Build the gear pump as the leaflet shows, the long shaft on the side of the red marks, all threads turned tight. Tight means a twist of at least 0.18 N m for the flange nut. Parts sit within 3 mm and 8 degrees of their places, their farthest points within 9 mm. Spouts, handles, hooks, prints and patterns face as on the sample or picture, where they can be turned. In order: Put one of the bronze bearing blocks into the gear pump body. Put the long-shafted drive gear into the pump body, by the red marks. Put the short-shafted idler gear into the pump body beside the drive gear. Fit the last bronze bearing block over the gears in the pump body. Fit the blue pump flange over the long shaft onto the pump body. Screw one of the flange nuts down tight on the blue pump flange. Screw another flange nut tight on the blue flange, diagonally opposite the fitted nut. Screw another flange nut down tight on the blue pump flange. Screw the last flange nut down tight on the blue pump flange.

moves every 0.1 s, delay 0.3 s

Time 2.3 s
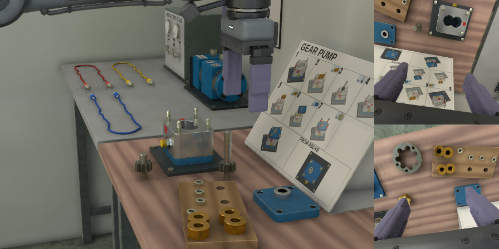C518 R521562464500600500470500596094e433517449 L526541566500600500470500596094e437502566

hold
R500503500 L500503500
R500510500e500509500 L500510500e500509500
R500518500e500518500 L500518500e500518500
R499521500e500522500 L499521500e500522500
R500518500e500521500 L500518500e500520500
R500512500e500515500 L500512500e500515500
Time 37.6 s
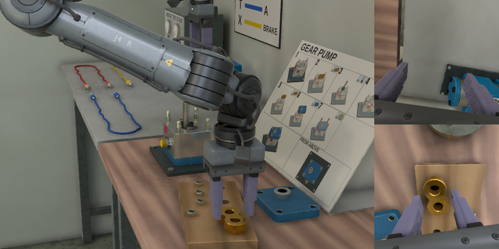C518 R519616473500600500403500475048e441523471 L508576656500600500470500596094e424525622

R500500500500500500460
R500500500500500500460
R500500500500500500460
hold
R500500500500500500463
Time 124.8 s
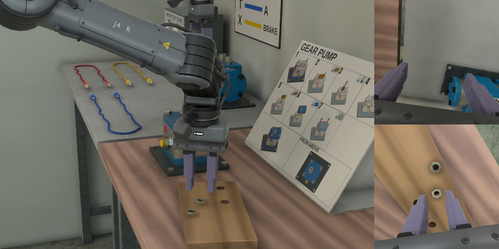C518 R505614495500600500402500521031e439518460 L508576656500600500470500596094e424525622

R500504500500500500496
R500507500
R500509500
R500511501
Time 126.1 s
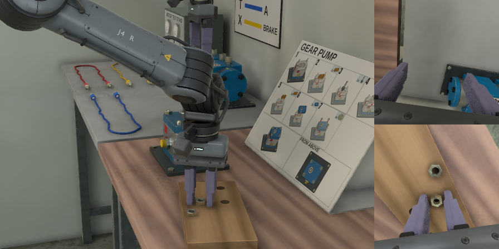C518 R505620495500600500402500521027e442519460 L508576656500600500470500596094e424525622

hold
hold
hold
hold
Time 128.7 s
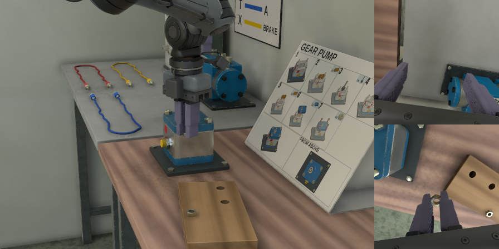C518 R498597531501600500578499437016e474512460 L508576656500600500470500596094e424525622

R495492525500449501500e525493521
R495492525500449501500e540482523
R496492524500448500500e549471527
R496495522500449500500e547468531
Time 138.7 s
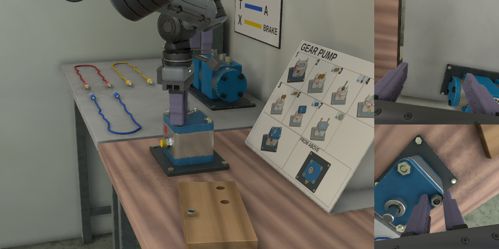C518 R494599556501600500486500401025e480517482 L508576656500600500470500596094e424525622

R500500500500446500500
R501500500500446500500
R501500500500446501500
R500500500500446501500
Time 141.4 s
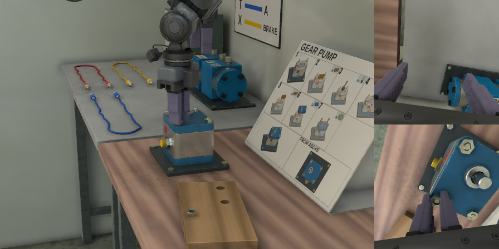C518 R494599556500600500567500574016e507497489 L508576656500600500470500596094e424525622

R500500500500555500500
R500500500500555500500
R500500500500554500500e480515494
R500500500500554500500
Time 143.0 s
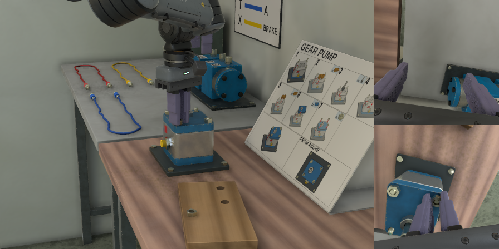C518 R494599555500600500419500442016e471521483 L508576656500600500470500596094e424525622

R500500501500554500500
R500500501500555500500
R500500501500555500500
R500500501500554500500
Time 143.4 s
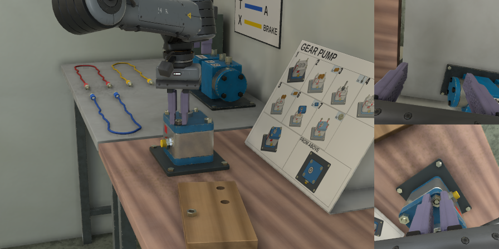C518 R494599555500600500402500521016e457525486 L508576656500600500470500596094e424525622

R500500501500554500500
R500500501500554500500
R500500501500554500500
R500500501500554500500
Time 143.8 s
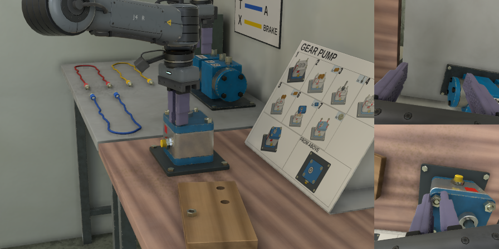C518 R494599555500600500450500587016e445526487 L508576656500600500470500596094e424525622

R500500500500554500500
R500500500500554500500
R500500500500554500500
R500500500500554500500
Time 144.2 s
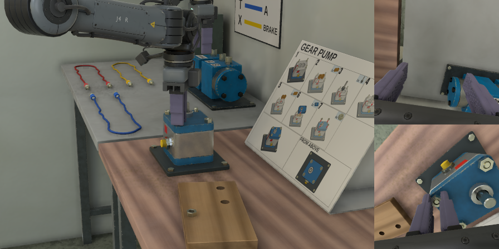C518 R494599555500600500531500595016e438526488 L508576656500600500470500596094e424525622

R500500500500554500500
R500500500500554500500
R500500500500554500500e499501505
R500500500500554500500
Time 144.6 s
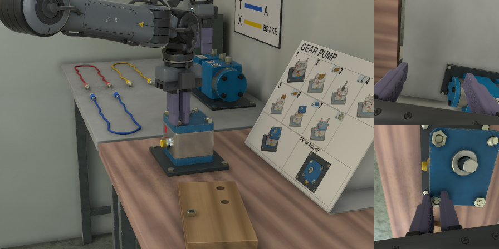C518 R494599556500600500592500540016e434526490 L508576656500600500470500596094e424525622

R500500500500554500500
R500500500500550500510
R500500500500531500509e499500512
hold
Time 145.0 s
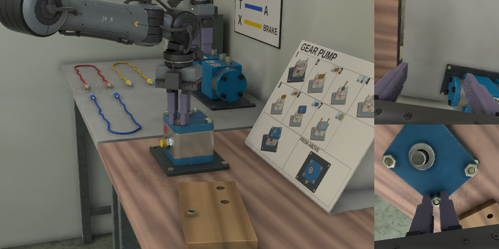C518 R494599556500600500591500459016e433527492 L508576656500600500470500596094e424525622

hold
hold
hold
R500499500500500500500
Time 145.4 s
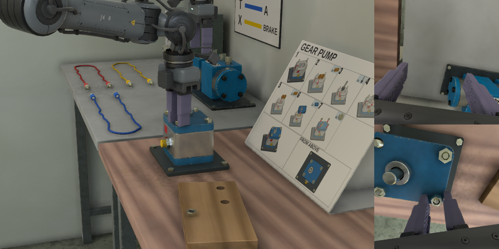C518 R494599555500600500561500421026e432527497 L508576656500600500470500596094e424525622

hold
R500500500
hold
hold
hold
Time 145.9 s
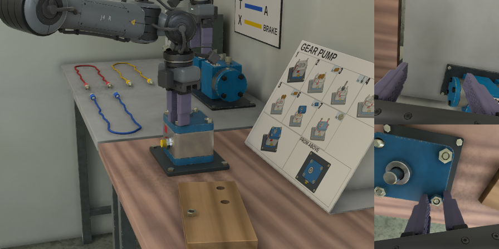C518 R494599555500600500561500421025e432527497 L508576656500600500470500596094e424525622

R500500500500477500500
R500500501500453500500
R500500500500446500500
R500500500500446500500
R500500500500446500500
R501500499500446500500
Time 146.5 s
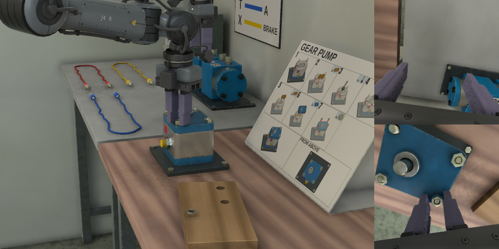C518 R494599556500600500585500447025e433527494 L508576656500600500470500596094e424525622

R500500500501447500500
R500500500501447501500
R500500500500446500500
R500500500500446500500
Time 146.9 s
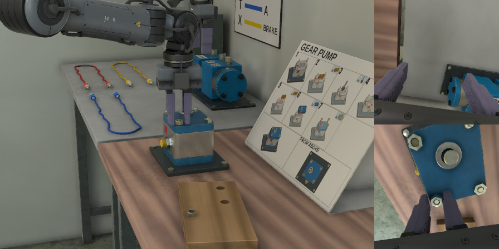C518 R494599555500600499596500528025e435527490 L508576656500600500470500596094e424525622

R500500500500446500500
R500500500500446500500
R500500500500446500500e514500500
R500500500500446501500
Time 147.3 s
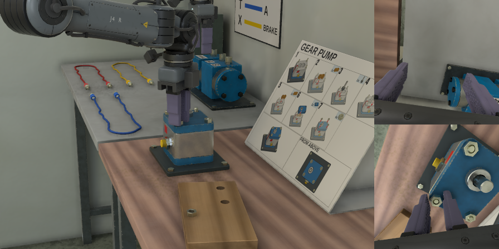C518 R494599555500600500544500590025e437527488 L508576656500600500470500596094e424525622

R500500500500446501500
R499500501500446500500
R500500501500446500500
R501500500500446500500e527498500
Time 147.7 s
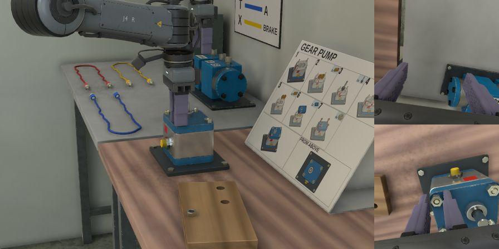C518 R494599555500600500462500593025e442527487 L508576656500600500470500596094e424525622

R500500500500446500500
R500500499499447500500
R499500500499447501500
R500500501500446501500
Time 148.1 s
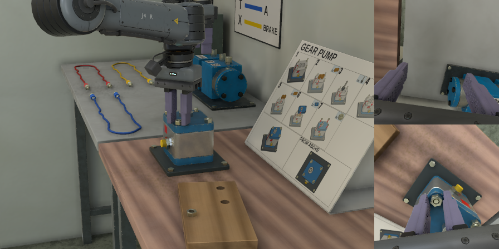C518 R494599556501600500406500534025e452526486 L508576656500600500470500596094e424525622

R501500500500446501500
R500500499500446500500
R500500500500446500500
R500500500500446501500
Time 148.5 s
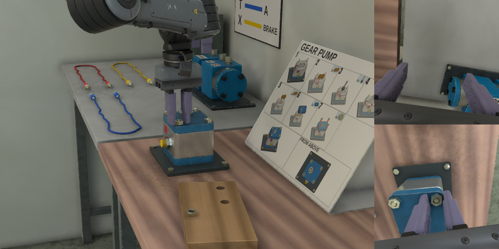C518 R494599556500600500412500453025e467523484 L508576656500600500470500596094e424525622

R500500501500446501500
R500500501500446500500
R500500500500446500500
R500500500500446500500
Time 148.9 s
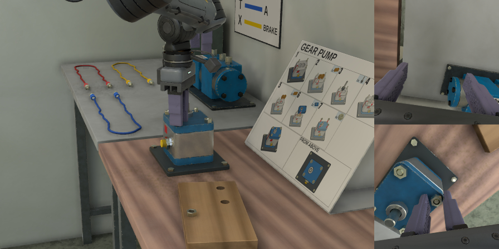C518 R494599555500600500476500403025e481517482 L508576656500600500470500596094e424525622

R500500500500446500500
R500500500500446501500
R500499500500446501500e515488503
R500499500500446500500
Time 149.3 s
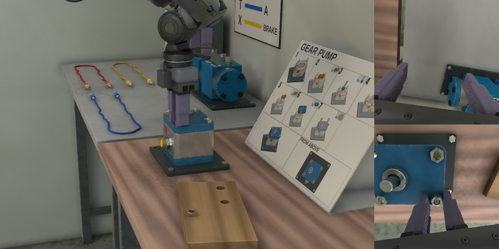C518 R494599556501600500556499417025e491511483 L508576656500600500470500596094e424525622

R499500500500446500500
R500500501500446500500
R500500501500446501500
R500500500500446501500
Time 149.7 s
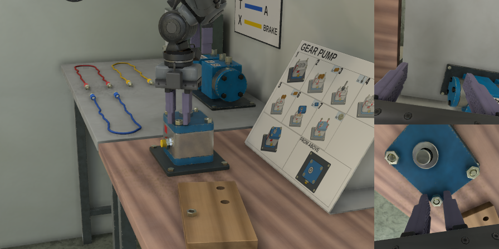C518 R494599555500600500599500486025e498505485 L508576656500600500470500596094e424525622

R500500500500446500500
R500500500500449500500
R500500500500469501500
R500499500500490500500
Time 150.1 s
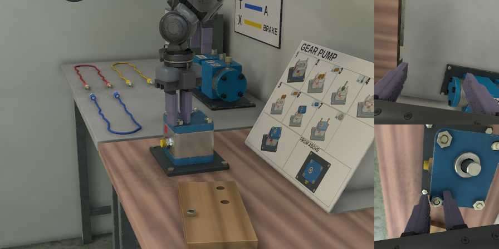C518 R494599556500600500577500564025e506498488 L508576656500600500470500596094e424525622

R500500500
R500500500500500500475
hold
hold
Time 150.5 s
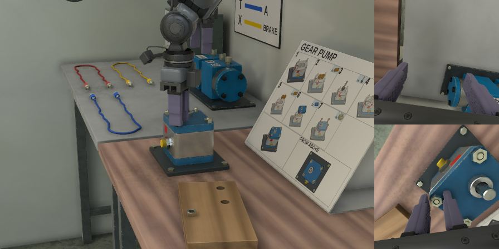C518 R494599555500600500538500593025e510494491 L508576656500600500470500596094e424525622

hold
hold
hold
hold
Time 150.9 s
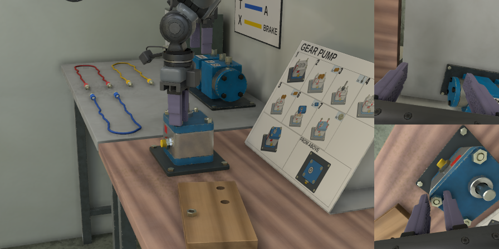C518 R494599556500600500537500593019e510494491 L508576656500600500470500596094e424525622

hold
R500500500500523500500
R500500500500546500500
R500500500500553500500
R500500500500553500500
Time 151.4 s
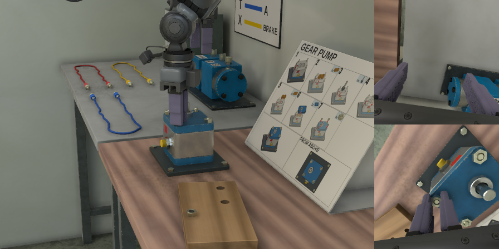C518 R494599555500600500542500591016e510494491 L508576656500600500470500596094e424525622

R500500500500553500500
R500500500500553500500
R500500500500553500500
R500500500500553500500
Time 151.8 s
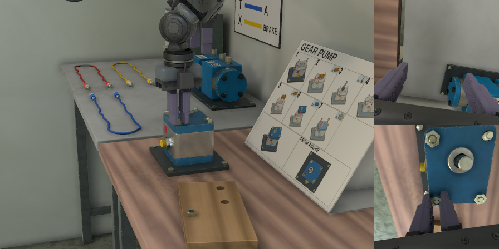C518 R494599556500600500595500532016e504500488 L508576656500600500470500596094e424525622

R500500500500554500500
R500500500500554499500
R499500500500553499500
R499500500500553500500
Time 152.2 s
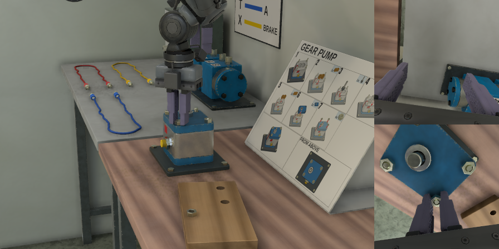C518 R494599556500600500588500452016e497506485 L508576656500600500470500596094e424525622

R499500500500553500500
R499500500500553500500e476514498
R499500500500553500500
R499500501500553500500
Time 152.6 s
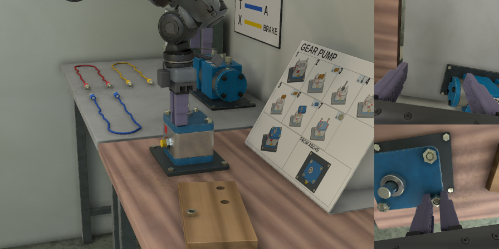C518 R494599555500600500525500403016e490511483 L508576656500600500470500596094e425525622

R499500501500553500500
R499500501500554500500
R499500501500554500500
R499500501500553500500e467512505
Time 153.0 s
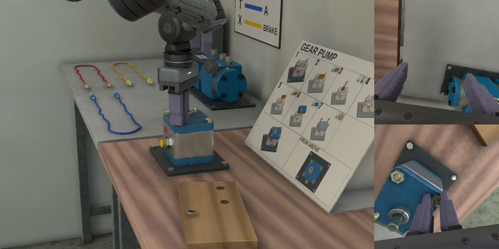C518 R494599555500600500446500416016e479517482 L508576656500600500470500596094e424525622

R500500501500553500500
R500500501500553500500
R500500501500553500500
R500500501500553500500
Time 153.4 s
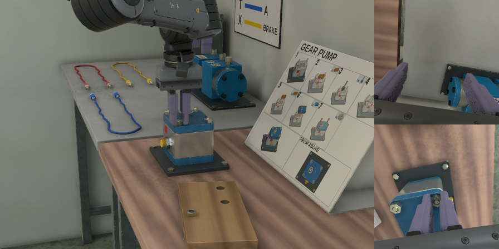C518 R494599555500600500402500482016e466523484 L508576656500600500470500596094e424525622

R500500501500553500500
R500500501500553500500
R500500501500554500500
R500500501500553500500
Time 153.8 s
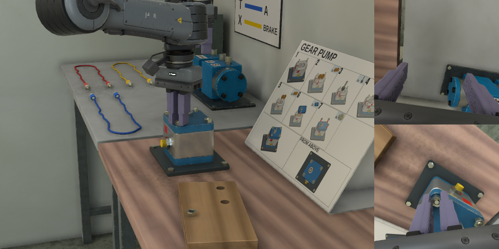C518 R494599555500600500420500560016e452526487 L508576656500600500470500596094e424525622

R501500501500553500500
R501500501500553500500
R501500500500553500500
R501500500500553500500
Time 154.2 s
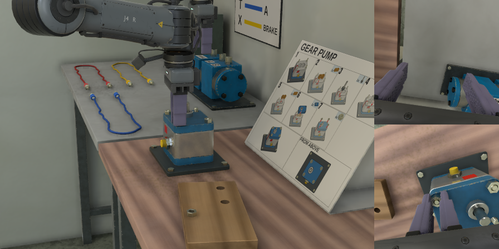C518 R494599555500600500490500599016e442526487 L508576656500600500470500596094e424525622

R501500500500553500500
R501500500500553500500
R500500500500553500500
R500500500500553500500
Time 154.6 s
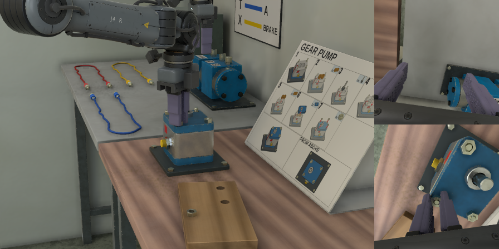C518 R494599556500600500566500575016e436526488 L508576656500600500470500596094e424525622

R500500500500553500500e498501505
R500500500500553500500
R500500500500553500500
R500500500500552500500
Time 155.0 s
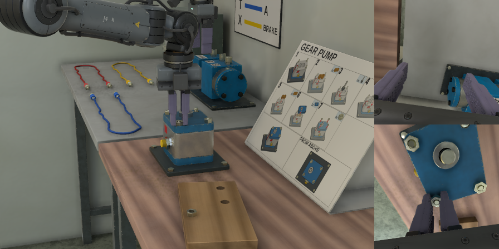C518 R494599556500600500600500503016e434526491 L508576656500600500470500596094e424525622

R500500500500545500500
R500500500500538500500e496499521
R500500500500530500500e495499525
R499500500500523500500
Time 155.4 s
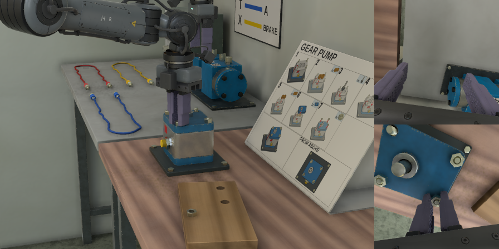C518 R494600556500600500572500430016e433527495 L508576656500600500470500596094e424525622

R499500500500517501500e495498517
R499500500500513501500
R499500500500508500500
R499500500500504500500
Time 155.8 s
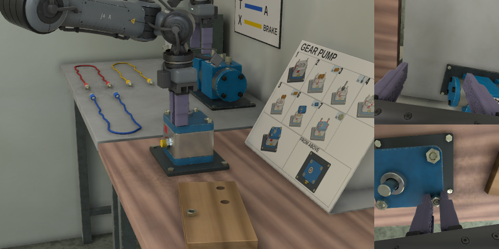C518 R494600555501600500538500407016e431526503 L508576656500600500470500596094e424525622

hold
hold
R499500500500502500510
hold
hold
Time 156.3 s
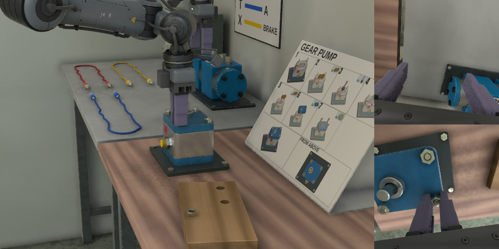C518 R494600555501600500531500405016e430526506 L508576656500600500470500596094e424525622

hold
hold
hold
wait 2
R500494500
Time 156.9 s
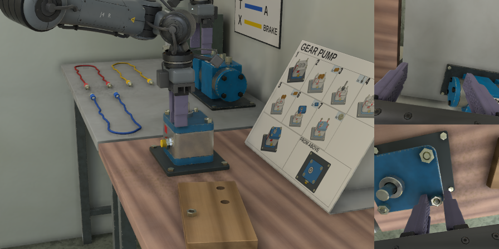C518 R494600555500600500529500404026e430526506 L508576656500600500470500596094e424525622

R501486500500499500500
R502477497500494500500
R502473493500487501505
R501480484500473501500
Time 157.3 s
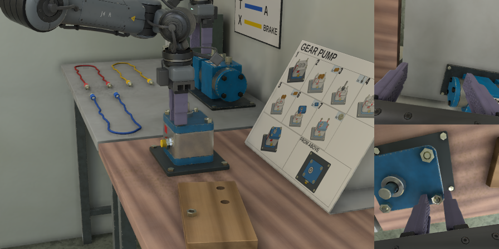C518 R494598556501600500529500404026e431526505 L508576656500600500470500596094e424525622

R501490477500460501500
R500500473500452501500
R503506471500447500500
R503509471500446500500
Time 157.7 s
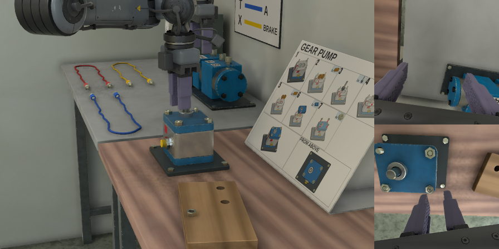C518 R495588551500600500557500418026e441527492 L509576656500600500470500596094e424525622

R503510471500446500500
R503510470501446500500
R502509470501446500500
R502509471500446499500
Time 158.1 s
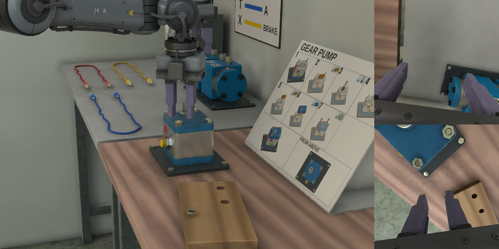C518 R496591538500600500599500484031e430525485 L508576656500600500470500596094e424525622

R503509471500446499500
R503509471500446500500
R503509471500446500500
R503509471500446500500
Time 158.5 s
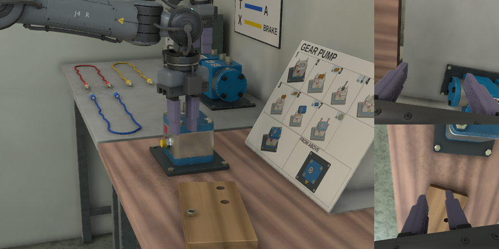C518 R497595525500600500578500562031e418523486 L508576656500600500470500596094e424525622

R503510471500446500500
R503509471500446500500
R503509471500446500500
R503509471500446500500
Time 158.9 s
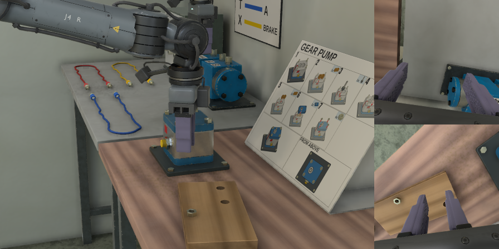C518 R498599511500600500507500600031e414521488 L508576656500600500470500596094e424525622

R503509470500446500500e517500470
R503509470500446500500e521497460
R503510471500447500500e523492454
R502514475500453500500e524488453
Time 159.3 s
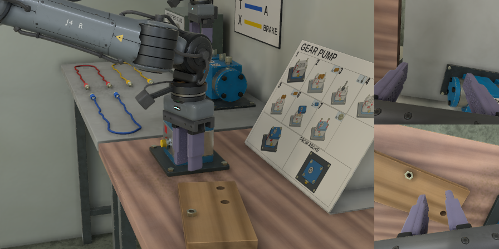C518 R499603498500600500431500572031e417522483 L508576656500600500470500596094e424525622

R502518479500461500500e523487459
R501517487500476500500
R500514495500490500500
R499509500
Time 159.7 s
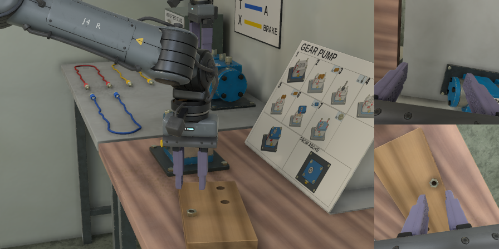C518 R501609486500600500400500504031e427519463 L508576656500600500470500596094e424525622

hold
hold
hold
R500503500500500500496
